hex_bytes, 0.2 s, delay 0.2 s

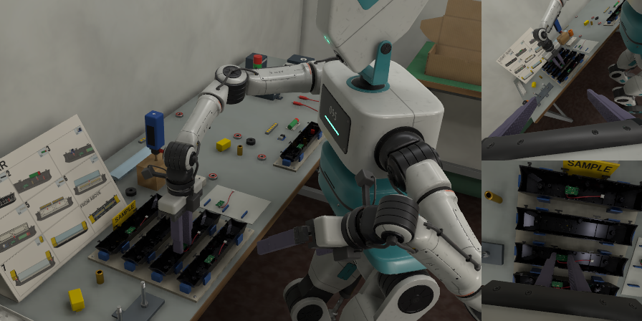R -123 971 1190, 0 100 0, 46 0 89, 29. L 117 722 879, -53 67 53, 84 34 41, 128. Base. Camera 1009, 1 52 86, 100 -3 0

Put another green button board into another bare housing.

800800800800800800A87800800800800800800000800800800
